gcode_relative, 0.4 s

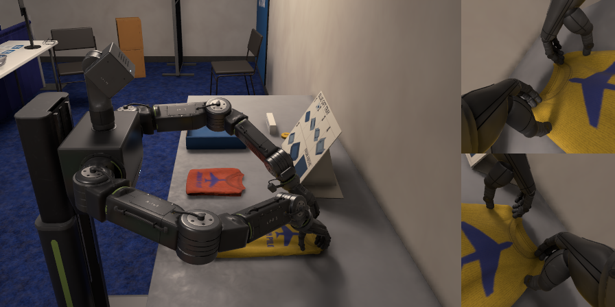R 649 -143 25, 0 0 -100, 91 42 0, 38, tips 13 14 104, 17 65 105, 4 64 105, -11 65 102, -23 67 92. L 649 -13 24, 0 0 -100, -91 42 0, 38, tips 13 -14 104, 18 -65 105, 3 -64 105, -10 -65 102, -23 -67 92. Base. Camera 384 -1058 808, 3 89 -46, 100 -3 1

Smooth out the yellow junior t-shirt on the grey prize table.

T1 G91 G1 X-0.4 Y-0.7 Z-7.1 A0.0 B0.0 C0.0 S39.0
T2 G91 G1 X0.1 Y0.9 Z-6.0 A0.0 B0.0 C0.0 S38.0
